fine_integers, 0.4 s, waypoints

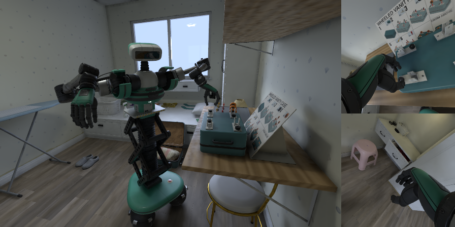R 422 -490 1116, 1 1 -100, 82 -57 0, 42, tips 15 18 125, 21 75 125, 4 76 125, -12 76 122, -28 78 109. L 456 227 1063, 1 -1 -100, -63 -78 1, 37, tips 15 -21 124, 23 -72 125, 6 -73 125, -10 -40 66, -21 -39 60. Base. Camera 1103 -626 1336, -75 59 -30, 63 78 -4
42249,-48979,111642,-27798,-14550,-171,4204,1496,1828,12451,2098,7483,12480,405,7581,12499,-1240,7626,12178,-2758,7780,10912,45618,22728,106316,29524,-10441,193,3702,1503,-2070,12440,2349,-7247,12518,641,-7297,12531,-993,-4042,6602,-2114,-3922,5955,0,0,0

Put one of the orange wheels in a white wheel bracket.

42248,-48981,111648,-27764,-14685,-119,4212,1500,1867,12380,2096,7498,12482,407,7568,12594,-1245,7647,12173,-2752,7764,10913,44028,24982,103207,29862,-9401,61,3681,1515,-2058,12439,2347,-7254,12516,666,-7233,12522,-1001,-4004,6559,-2164,-3946,5951,-22,-8,0
